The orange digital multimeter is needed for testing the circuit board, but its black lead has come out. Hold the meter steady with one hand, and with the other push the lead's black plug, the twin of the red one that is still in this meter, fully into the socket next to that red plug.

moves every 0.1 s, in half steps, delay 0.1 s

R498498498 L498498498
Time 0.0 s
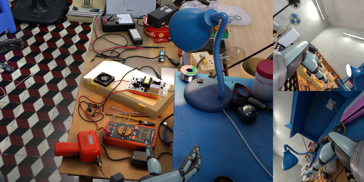C539 R527687430518489598598502482096t515488623i521606624m504606625r487607622e457742331 L413697532600494494496525403096t515512623i521394624m504394625r487393622e300708459

Lm500502500
Li498500500m500519499r500511501
Li496500500m500544485r500542494
Li495500500m502556462r502564467
Lm502543456r503553448
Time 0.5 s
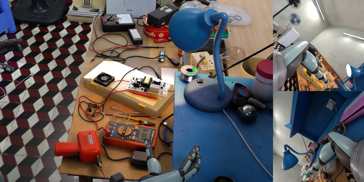C539 R526687430518489598598502482096t515488623i521606624m504606625r487607622e457742331 L413697532600494494496525403081t515512623i518394624m504437611r488435615e300708459

Li498500500m502519468r503525455
Lm501505486r501503475
Lm500501494r500500491
Lm500500495r500500496
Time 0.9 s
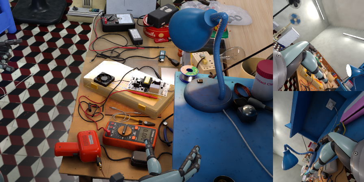C539 R526687430518489598598502482096t515488623i521606624m504606625r487607622e457742331 L413697532600494494496525403072t515512623i516395624m506457578r490460568e300708459

Rt505503501i501504499m500501500
Rt529521502i504516492m500511498r499504499
Rt553554491i508527484m501529491r497517493
Rt551583470i511533476m501542479r493530483
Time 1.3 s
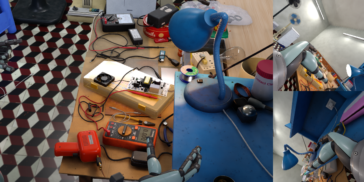C539 R526687430518489598598502482096t543507625i525618619m504618623r486612620e457742331 L413697532600494494496525403072t515512623i516395624m506456574r490460567e300708459

Rt529576464i510528475m502538475r492531479
Rt503550473r493525479
Rt494522486i502507491m501509490r496513486
Rt494510495r498506493
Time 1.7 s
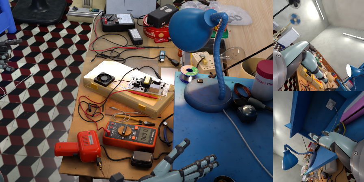C539 R526687430518489598598502482053t572583590i534645595m506656599r478646596e457742331 L413697532600494494496525403072t515512623i516395624m506456574r490460566e300708459

Rt497505497m500499501r499499501
R497500503501498496500i500498502m500495506r500495506 L502502498500496502500t500496501i500503501
R492502508502494489500i500497503m500493508r500496505 L510510498500492508500t500493502i499507502
R486504518502490481500m500493508r501495506 L524520497500488516500t500490501i499510501
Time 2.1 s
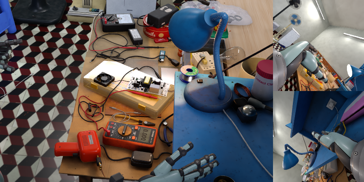C539 R526687431516488598599499484044t569588587i534641599m506652603r477644599e457742330 L414698532600497497498525403067t515509624i515397625m506456574r490460566e301711458

R481506525500486471500m500493507r501495505 L536528496503486524500t500489501i500511501
R479508527496486462500i500501499m500493507 L544534496511486530500t500489500i500510500
R481508525488488458500m500493506r501496504 L551538499519490537500t500490500i500510500
R483508524486490454500i500501499m500493506r501494505 L551540501524496542500t500491500i500511500
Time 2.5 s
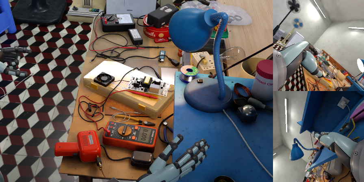C539 R522689437504489599596474493039t569588587i533639602m506644612r478638604e460741327 L424706532598517507501532405047t515496625i515411626m506456574r490460566e313724454

R485508526483492453500m500493505r501494505 L549538501526502541500t500490500i500510500
R483510526483494453500m500491507r500495504 L547534500526506541500t500490500i500510500
R483510526483496453500m500489507r501492506 L545532500526508541500t500491500i500510500
R484514528481498453500m500488507r501491506 L545532500526510541500t500491500i500511500
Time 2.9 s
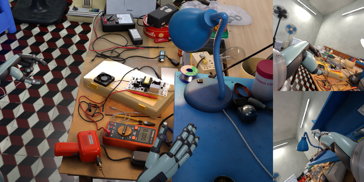C539 R519692443498502600582443502034t569588587i533640601m506633620r479631610e467738325 L434714532589544510486548413029t515484625i515424626m506456574r490460566e318724463

R484514530481500453500m500489505r501491506 L543532501525510539500t500491500i500512500
R483518535479500453500m500489505r501489506 L543530501525512539500t500490500i500506500
R484520536479502453500i500504495m500488504r501489505 L543530501523514538500t500500499i500503499
R484522538479504453500m500488504r501489504 L543530501523516540500t501487497i502515496m500500499r500500498
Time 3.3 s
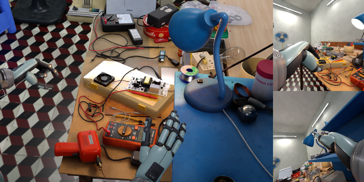C539 R516696450502517599558419512027t569588587i533640601m506619626r481618618e474736326 L444722532575565513464556425015t515475625i515434626m506457574r490460566e322718476

R483528543478506456500i501504495m500488503r501489504 L543530501523516538500t500498500i500502500m501500500r500500499
R484534549476508456500i501504494m500487503r502488504 L541528501523518538500t500497500m500500501
R484540555474510457500m500488502r502487503 L541528501521518538500t500497500i500501500m499500500
R483546563471512461500i500504495m500488501r502488502e545482547 L539528501521518538500t499500500i499498500m499500500r500500501
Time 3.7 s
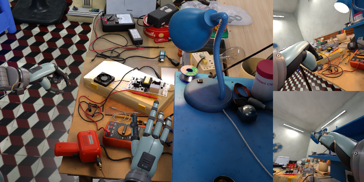C539 R514704461516531594531408525020t569588587i534643598m506603630r483603623e480735332 L453729533556581517440554441009t516471624i516438625m506457575r490460565e329711490

R483556571468514468500m500488500r501488502e552478558 L541530501519520539500
R486562575468514476500m500488500r501487501e548476569 L543530499517522539500i499496501
R487566577468514487500m500487500r501488501e540478579 L543530499517522539500
R490564576469514499500m500487499r501489500 L543530499517522539500
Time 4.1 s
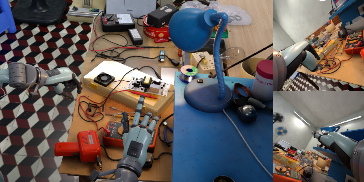C539 R512717476532547582519412544014t569588587i534646593m506588630r484587624e488731343 L461737533534591523418541459009t515471624i515437625m506456574r490460566e340705500

R494568575471514507500m500488498r501488499 L545532498515524540500
R497560568474512512500m500489497r501489498 L541528499512522534500
R499552558479510517500m500488497r502489498 L534522498511518528500
R499538541485508516500m500488496r502489497 L524516499507514523500
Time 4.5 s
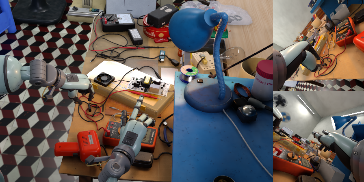C539 R512731491534564569530424557007t569588587i534646593m505573627r486573623e490728359 L469743534514595529405521476009t515471624i515436626m506456574r490460566e355703504

R498528527490506512500m500489496r502489497 L518510496505510515500
R497514515r501490496 L510504498502506508500
R499504504498502502500m500499500r500499500 L502502498501502504500
Rt499500500i500497504m500496499r500497499
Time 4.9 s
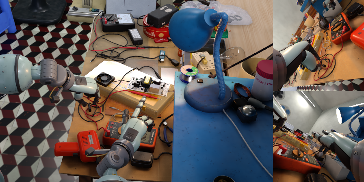C539 R512736495532569565536428560002t569588587i534646593m505562624r487562619e489728365 L472745534508595531403514481009t515471624i515436626m506456574r490460566e360702505

Rt499501500i499493508m500492497r501492498
Ri499489512m500488495r501487495
Rt498502499i499489510r501489496
Rt499501499i498486511r501492496
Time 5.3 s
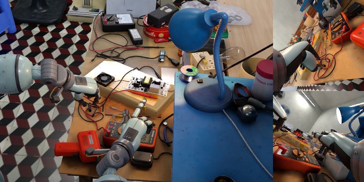C539 R512736495532569564536428560000t568589587i533636605m505552620r488551616e489727365 L472745533508595531403514481009t515471624i515436626m506456574r490460566e360702505

R497496497i498485511m500499500r501496498 L497498497
Rt499500500i498483511r500499499
Rt498501500i498482509
Ri498484507
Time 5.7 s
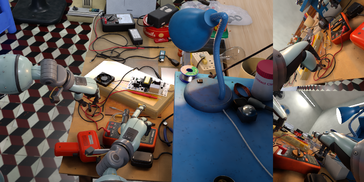C539 R512736494532569564536428560000t566590586i530616618m505551620r489548614e489727364 L472745533508595531403514481009t515471624i515436626m506456574r490460566e360702505

Rt497502499i498484505
Ri497484503
Ri498484502
Rt498502499i498484501
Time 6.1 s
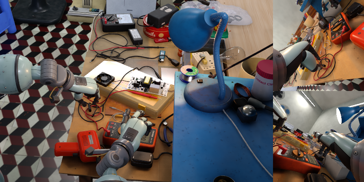C539 R512736494532569564536428560000t563592585i527595623m505551620r489548614e489727364 L472745533508595531403514481009t515471624i515436626m506456574r490460566e360702505

Rt497502499i498484500
R502506500i498485499 L498502502
R508518500i498486498 L498508511
R515530501i498487498m500501500 L497516515
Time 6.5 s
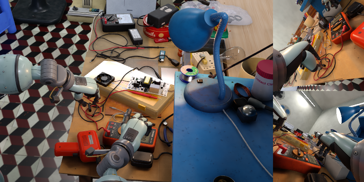C539 R513737495532569565536428559000t560594584i525576622m505551620r489548614e488728364 L472746534508595531403514481009t515471624i515436626m506456574r490460566e360702505

R516534500498498500500i498489497r500501500 L496520517502500498500
R515534501i499491497m500502501r500502501e497498515 L497524513
R512530499500500500500i499493497m500502501e493500516 L495524507
R506528499i499494498m500503502r500502501 L498520500
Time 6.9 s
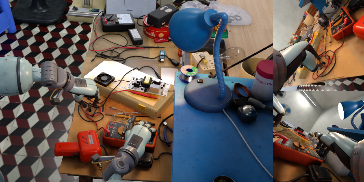C539 R516745495532570564536428560000t560594584i523564619m506553620r489550615e487729365 L472751537509595531403515482009t515471624i515436626m506456574r490460566e360704504

R500524498i499496498m500503501r500503501 L498516498
R498516498i500497498m500503501 L497512497
R497514497i500499499m500503501r500503501 L498508498
Ri500501500m500502501r499503501
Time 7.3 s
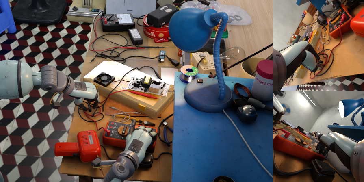C539 R516748495532569565535428560000t560594584i523559617m506558621r488553616e485730365 L472753537509594532403516482009t515471624i515436626m506456574r490460566e360705504

Ri500502501m500502501
Rm500501501
Rt501499500i501502501r500501501 Lt501500501
Rm500500501
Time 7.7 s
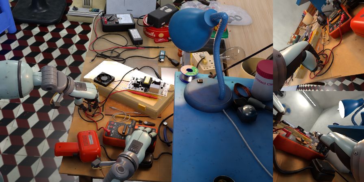C539 R516748495532569565535428560000t560594584i523561618m506560622r488556617e484730365 L472753537509594532403515482010t515471624i515436626m506456574r490460566e360705504

Rt502499500
Rt502499501 L498504498t501498500i500501500
Lt500495500i500504500
Lt500493500i500505500
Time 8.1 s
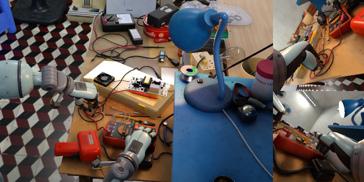C539 R516748495532569565535428560000t563592585i523562618m506561623r488557617e484730365 L472753537509594532403515482008t515470625i515438626m506456574r490460566e360705504

Li500505500
Lt501492499i501506500
Lt501491499i501506500
Lt501491499i501506500
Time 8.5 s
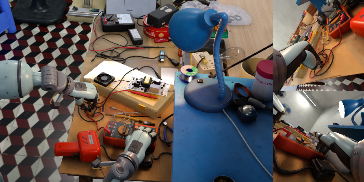C539 R516748495532569565535428560000t563592585i523562618m506561623r488557617e484730365 L471753537509594532403515481000t514465625i516443626m506457574r490460566e360705504

Lt501495499i500504499
Lt501490497i501510497m501500499r500500499
Lt502485495i503516494m501500497r500500497
hold
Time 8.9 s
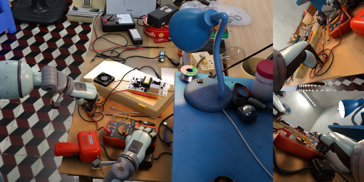C539 R516748495532569565535428560000t563592585i523562618m506562623r488557617e484730365 L472753537509594532403516482000t514464625i516446626m506456573r490460565e360705504

Lm500500497r500500497
Lm500500497r500500497
hold
Lm500500497r500500497
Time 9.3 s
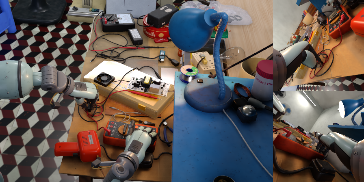C539 R516748495532569565535428560000t563592585i523562618m506562623r488557618e484730365 L472753537509594532403516482000t514465626i517447626m507456569r490460561e360705504

hold
Rt499500500 L496500499t503480494i502515494m500500497r500499497
L498488498498504502500t503478493i502518493m500500497
L498470498498506502500t503477492m500500497r500499498
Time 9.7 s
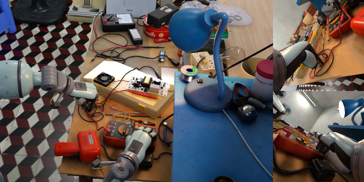C539 R516748495532569565535428560000t562592585i523562618m506562623r488557618e484730365 L472753537509595531403515482000t513465626i519449626m507456566r490459558e360704504

Rt500500499 L500444500498508500500t504475492i501518492m500500497r500499498
L501430496498512500500m500499498
Rt499501499 L507430486497518503500
L515444474495526505500t511480494m500499499r499499499
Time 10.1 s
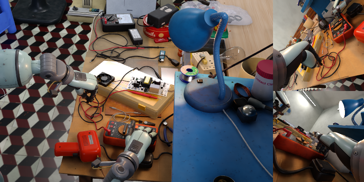C539 R516748495532569565535428560000t562592584i523562618m506562623r488558618e484730365 L472740536510595529401513491000t505461624i517450625m507456563r490458556e360698507

L521466465494530508500
L524486460494532508500e543484509
Ri500500499 L527496455493532506500
L527494457495532505500
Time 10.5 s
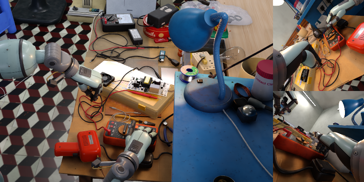C539 R516748495532569565535428560000t561593584i523562618m506562623r488558618e484730365 L477736528511597523401508513000t505461624i517450625m507455562r489457556e365694510

L525494455495532505500
L525494455493532506500
L525496457494532508500
Rt501499500i500500501 L526498453494532508500
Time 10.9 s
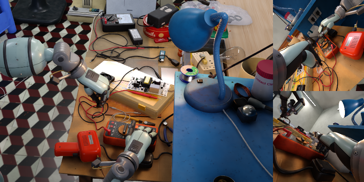C539 R516748495532569565535428560000t561593584i523562617m506562623r488558618e484730365 L482735519511598517407504536000t505461624i517450625m507455562r489457556e372693510

L530504450494532508500
Rt502499501 L529512448493530506500
L528518451495526505500
Rr500498499 L523518458497520505500
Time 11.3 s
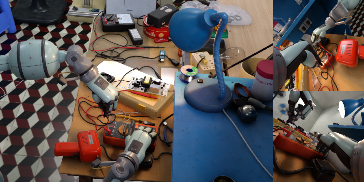C539 R516748495532569565535428560000t563592585i523562618m506562623r488558618e484730365 L488738508509599511417502555000t505461624i517450625m507455562r489457556e382694507

Rt499501500 L518514469498514502500
L512508479498510500500
L504504489
hold
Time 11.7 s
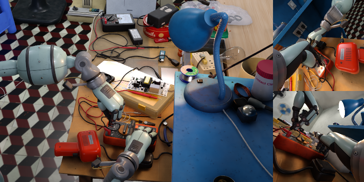C539 R516748495532569565535428560000t562593585i523562618m506562623r488558618e484730365 L491740503509599509421502562000t505461624i517450625m507455562r489457556e387696506

hold
hold
hold
hold
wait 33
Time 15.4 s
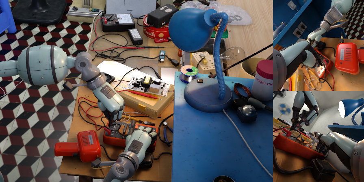C539 R516748495532569565535428560000t562593585i523562618m506562623r487558618e484730365 L491740504509599509421502561000t505461624i517450625m507455562r489457556e387696506

hold
hold
hold
hold
Lt513480494
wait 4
L498498500500496500500
L498494502498490498500
L499490504495482495500
L500488508492478494500
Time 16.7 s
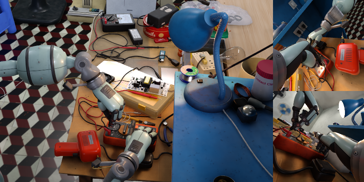C539 R516748495532569565535428560000t562593585i523562618m506562623r487558618e484730365 L491739504509599508418503558000t505461624i517450625m507455562r489457556e385696506

L498488511490474492500
L500486510490470490500
L498488511490468490500
L500492508490468490500e491506498
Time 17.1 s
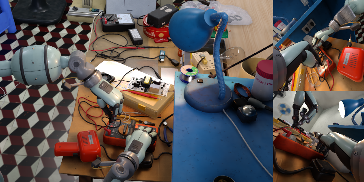C539 R516748495532569565535428560000t562593585i523562618m506562623r487558618e484730365 L492737506514599503409512540000t505461624i517450625m507455562r489457556e380698506

L500498508490468490500
L500502508490468490500
L499504506490468490500
L499506504490470490500
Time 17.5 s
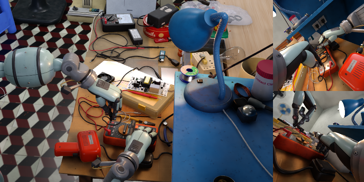C539 R516748495532569565535428560000t562593585i523562618m506562623r487558618e484730365 L492737508521598499404521516000t505461624i517450625m507455562r489457556e375700506

L499512494492480494500
L496516482
L495514479500498500500
L496508482
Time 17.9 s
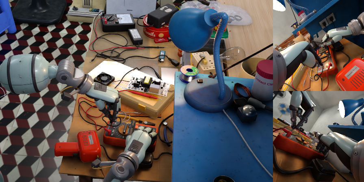C539 R516748495532569565535428560000t562593585i523562618m506562623r487558618e484730365 L492739506525597497403525504000t505461624i517450625m507455562r489457556e372703505

L498504490
hold
hold
hold
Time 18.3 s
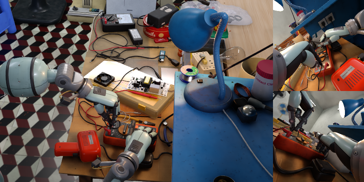C539 R516748495532569565535428560000t562593585i523562618m506562623r487558618e484730365 L492740505525597497403525503000t505461624i517450625m507455562r489457556e372703504

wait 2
L497502497502498500500
L496506493504498501500
L498510490506498501500
L498510490506500501500
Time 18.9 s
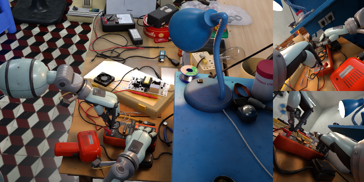C539 R516748495532569565535428560000t562593585i523562618m506562623r487558618e484730365 L491741504525597500403525503000t505460624i517450625m507455562r489457556e372704504

L498512492
L498512498
Lt514483495i502514494
L500504502t514488498i501509497r500499500
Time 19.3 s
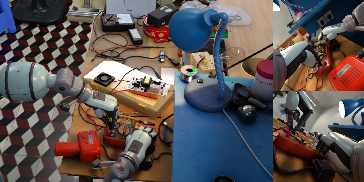C539 R516748495532569565535428560000t562593585i523562618m506562623r487558618e484730365 L491743504524597501403524504000t504460624i517450625m507455562r489457556e372705503

L501504504t514490498i501507497m500500501
L501504504r500500501
L500506502t513486497i502510497
L498510500t512483496i501509497
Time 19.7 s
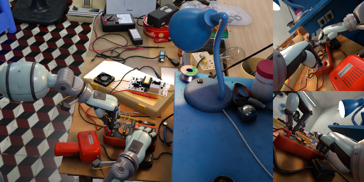C539 R516748495532569565535428560000t562593585i523562618m506562623r487558618e484730365 L492744505525597501403525504000t506463625i518451625m507455563r489457556e372705503

Lt512482495i501511496
L498508498t512481494i501514494m500500499r500500499
Lt513480494i503516494
Lt513480494i501516493
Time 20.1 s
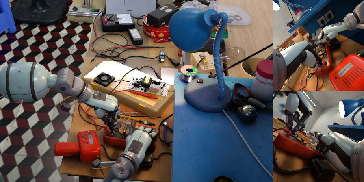C539 R516748495532569565535428560000t562593585i523562618m506562623r487558617e484730365 L492744505525597501403525504000t507457623i524454624m507455563r489457556e372705503

Lt509483495
hold
hold
hold
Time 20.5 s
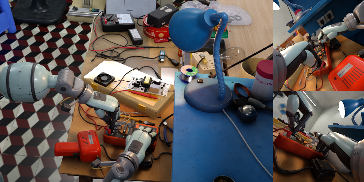C539 R516748495532569565535428560000t562593585i523562618m506562624r488557617e484730365 L492744504525597501403525504000t501456623i517452625m507455562r489457556e373705503

hold
hold
hold
hold
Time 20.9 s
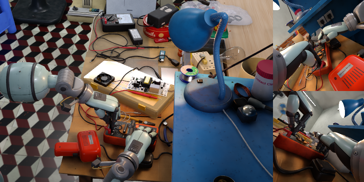C539 R516748495532569565535428560000t562593585i523562618m506562624r488557617e484730365 L492744504525597501403525504000t501456622i517452624m507455562r489457556e373705503

hold
hold
hold
hold
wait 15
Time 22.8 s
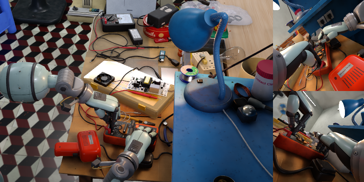C539 R516748495532569565535428560000t562593585i523562618m506562623r488557617e484730365 L492744505525597501403525504000t501456622i517452624m507455562r489457556e373705503

hold
hold
hold
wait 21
L494504501
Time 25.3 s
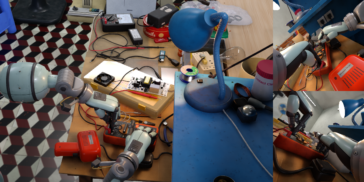C539 R516748495532569565535428560000t562593585i523562618m506562623r488557617e484730365 L492744505525597501403525504000t501455622i517453624m506455562r489457556e373705503

L493504504t515486497i503513494
L493504506t515488498i502511495
L492504508t515489498i502510496
L492502508t515490499i502509497
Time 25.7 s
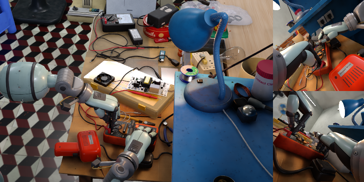C539 R516748495532569565535428560000t562593585i523562618m506562623r488557617e484730365 L492744505525597501403525504000t501456623i517452625m506455563r489457556e372705503

L492502508
Lt513491499
hold
Li500509497r500500501
Lm500500501
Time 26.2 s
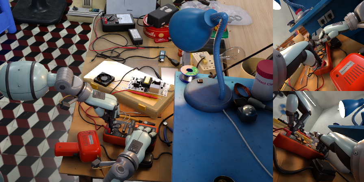C539 R516748495532569565535428560000t562593585i523562618m506562623r488557617e484730365 L491744506525597501403525504000t503456623i519452625m507455563r489457556e372705503

L494504501
hold
Lt513491499m500501501
hold
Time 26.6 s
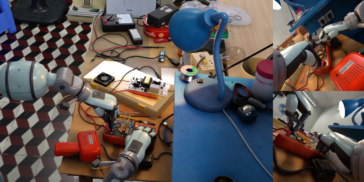C539 R516748495532569565535428560000t562593585i523562618m506562623r488557617e484730365 L491744506525597501403525504000t503456623i518450625m507454563r489457556e371705504

hold
hold
hold
hold
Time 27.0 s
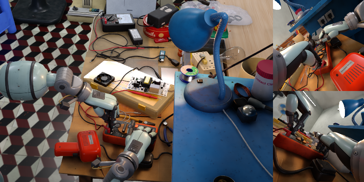C539 R516748495532569565535428560000t562593585i523562618m506562623r488557617e484730365 L491744506525597501403525504000t503457624i518450625m507455564r489457556e371705504

hold
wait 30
L496504501t512494499i500507497m500501502r501501502
L495504503t512504501i499496500m500500502r501501505
Lt511515501i498485500m500500506r501502508
